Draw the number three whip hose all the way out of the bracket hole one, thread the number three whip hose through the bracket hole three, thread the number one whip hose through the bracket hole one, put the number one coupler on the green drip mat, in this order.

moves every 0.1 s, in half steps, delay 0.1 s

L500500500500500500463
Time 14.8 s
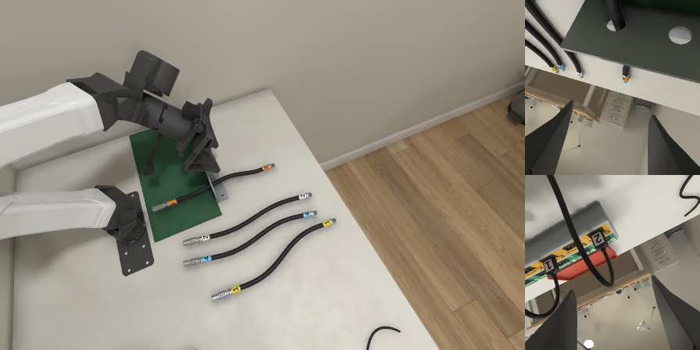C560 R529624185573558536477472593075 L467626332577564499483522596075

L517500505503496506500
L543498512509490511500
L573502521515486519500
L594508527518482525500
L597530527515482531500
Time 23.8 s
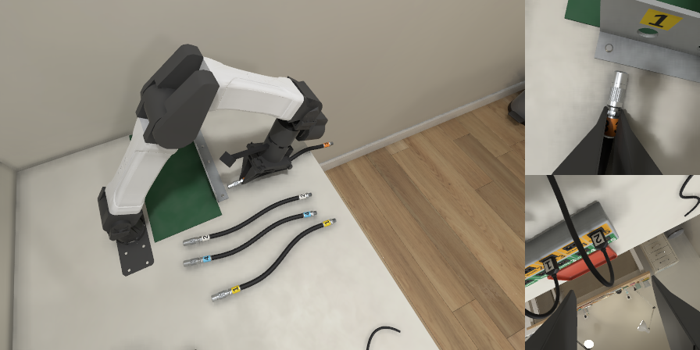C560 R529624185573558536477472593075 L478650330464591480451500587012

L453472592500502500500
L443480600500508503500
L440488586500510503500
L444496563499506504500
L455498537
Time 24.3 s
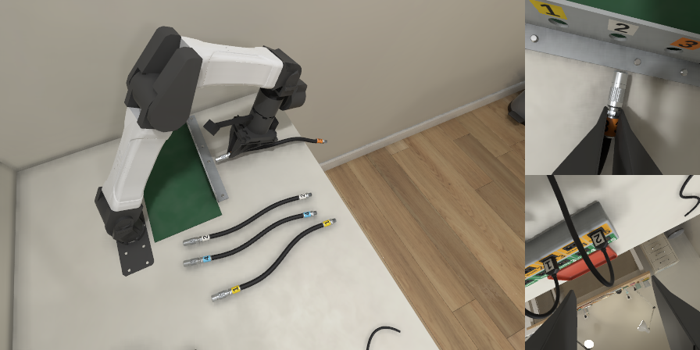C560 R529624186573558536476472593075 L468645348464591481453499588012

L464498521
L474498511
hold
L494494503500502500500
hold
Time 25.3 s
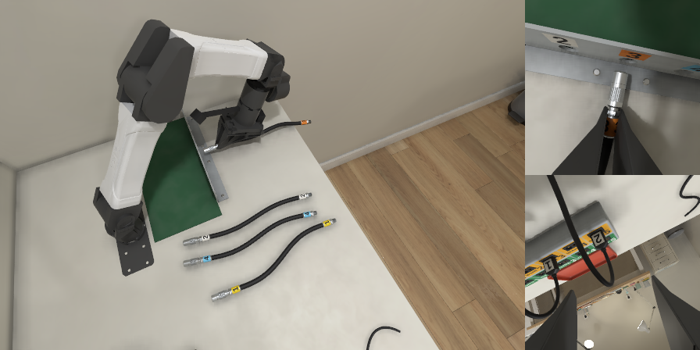C560 R529624185573558536477472593075 L461646354463591481454500589012

L480492498
L480494495
L479494494
L474496493
L470496491
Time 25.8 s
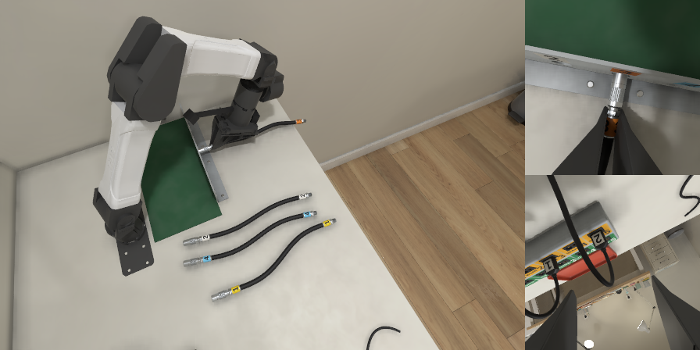C560 R529624185573558536477472593075 L457646353463591481454500589012

L467496489
L476496491
hold
hold
hold
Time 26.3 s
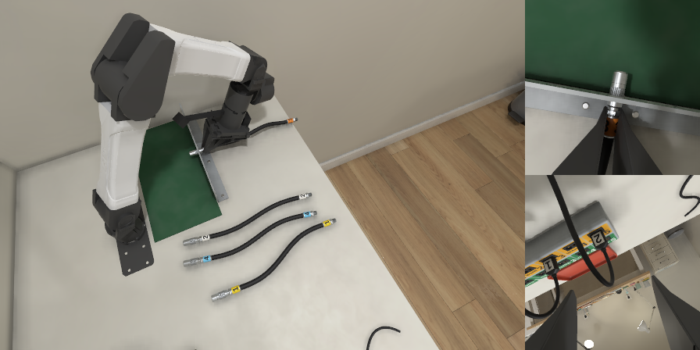C560 R529624185573558536477472593075 L452646351463591480454500589012

L499492501503500500526
L502488504504500496500
L512474508507500487500
L529462513510502477500
L545456522514502470500
L558456529517502464500
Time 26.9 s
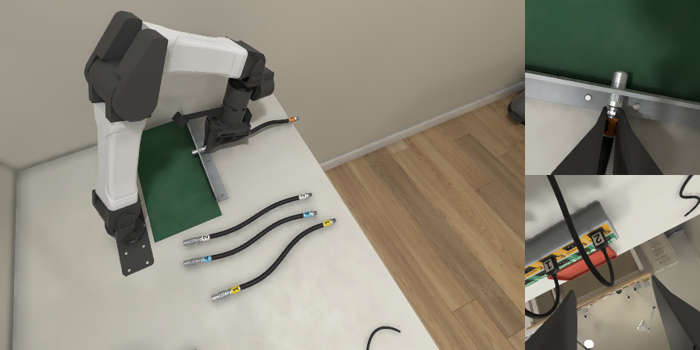C560 R529624185573558536477472593075 L455644352469594483454501589022

L565472533517502461500
L569484534516504463500
L573490533514506461500
L576490535515506460500
L576488535517504461500
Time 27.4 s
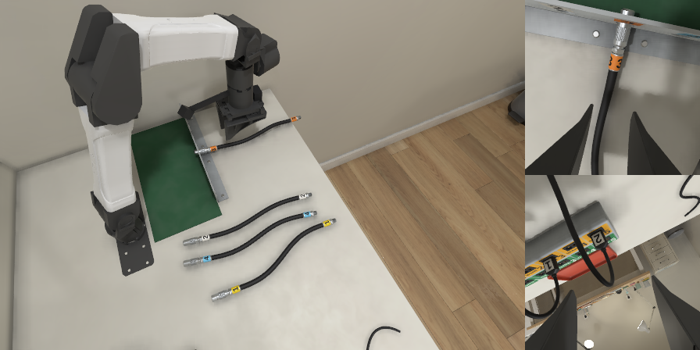C560 R529624185573558536477472593075 L470638359498600496457503590038

L578488537517504461500
L579490535518504460500
L581492534517504458500
L581496534515504460500
L582500535514504461500
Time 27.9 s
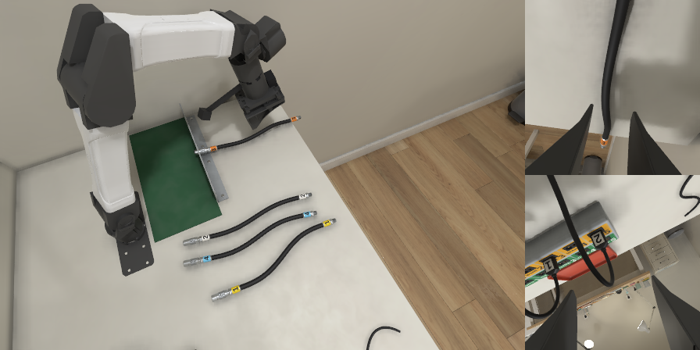C560 R529624185573558536477472593075 L487637368529595508461504592038

L588508538514504461500
L592520539514504461500
L588530538511502467500
L575534531507500474500
L547526517504500484500
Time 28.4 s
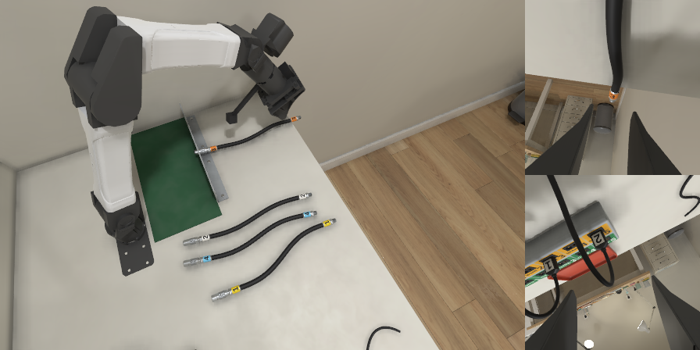C560 R529624185573558536477472593075 L507639377556581518465504593038

hold
hold
hold
L509512502497494503500
L513520507497488506500
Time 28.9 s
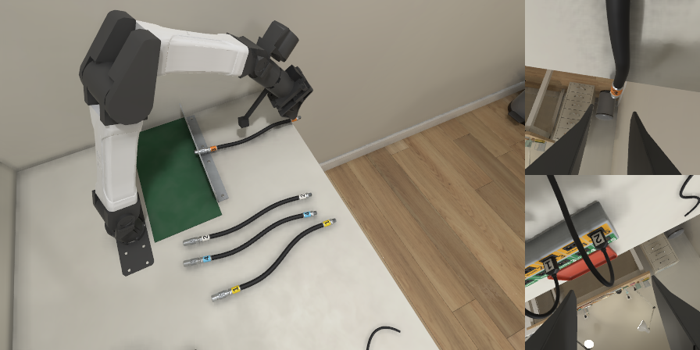C560 R529624185573558536477472593075 L513642380562576520465504593038

L514534508496488507500
L512542505496492507500
L506538503499498504500
L504528501499502501500
L503516500
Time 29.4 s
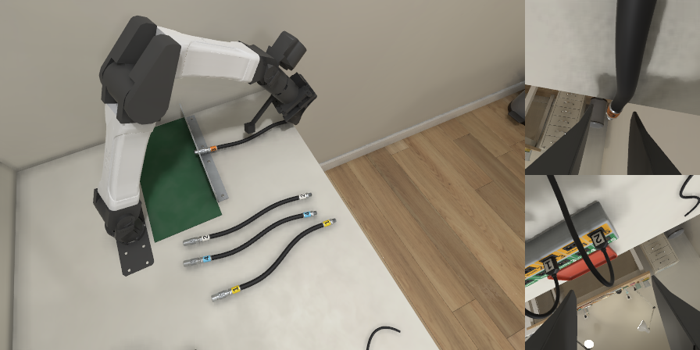C560 R529624185573558536477472593075 L515649381557579522459505591038

L506510497500502500500
hold
hold
L499508499499502501462
hold
hold
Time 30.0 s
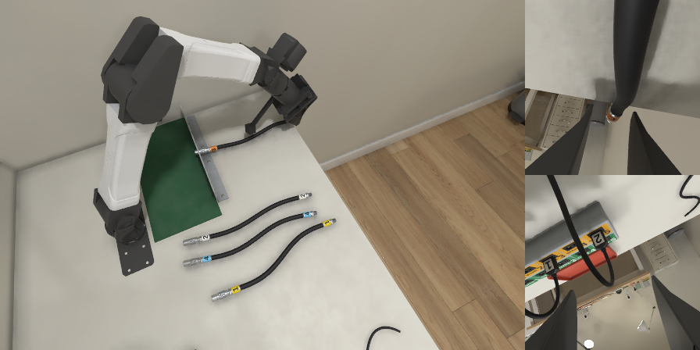C560 R529624185573558536477472593075 L515650381557579522459505591036

hold
L499504499
L488496492
L475486483500502503500
L449482469498502509500
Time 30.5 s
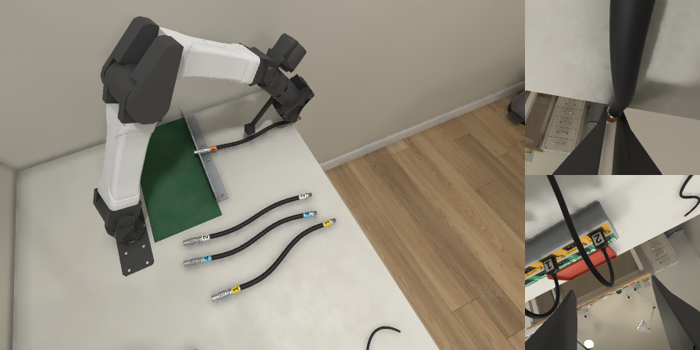C560 R529624185573558536477472593075 L514650381557579521460504591011

L426484462495502514500
L415490457492500517500
L411496455494500519500
L411502455494502519500
L412506460494502519500
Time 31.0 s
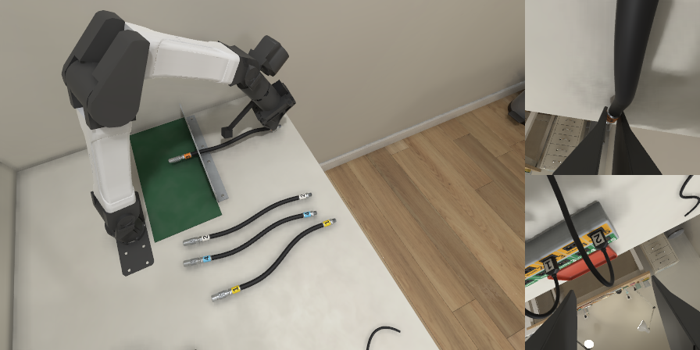C560 R529624185573558536477472593075 L498648371548586517460504592011

L424510465494500516500
L439512471496500513500
L462510482
L475508488
hold
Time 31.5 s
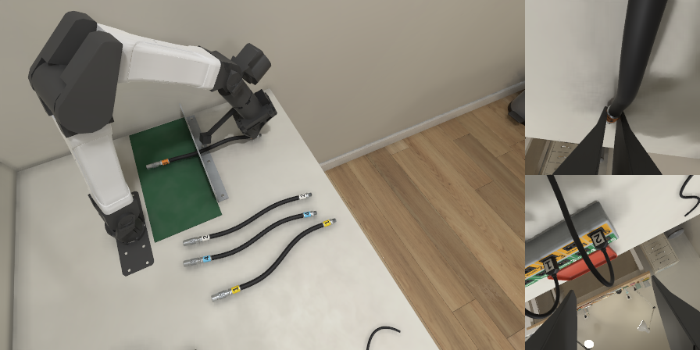C560 R529624185573558536477472593075 L486649366541590515461503592011

hold
hold
L487502493496498504527
L486494492
L487470488
L492440479501498499500
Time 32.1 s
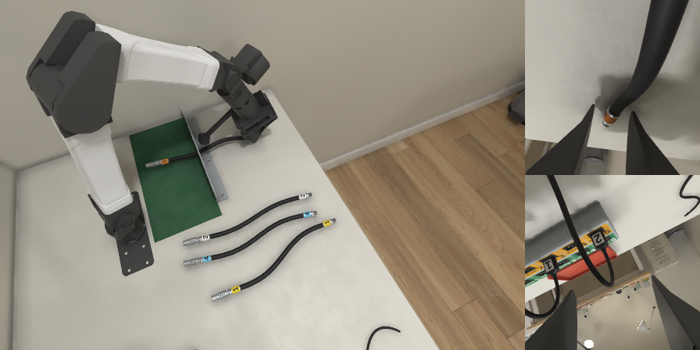C560 R529624185573558536477472593075 L485649365540591514461504592038

L494420459507498490500
L497418432508496483500
L496426407508496480500
L495440397505496483500
L492454394504498490500
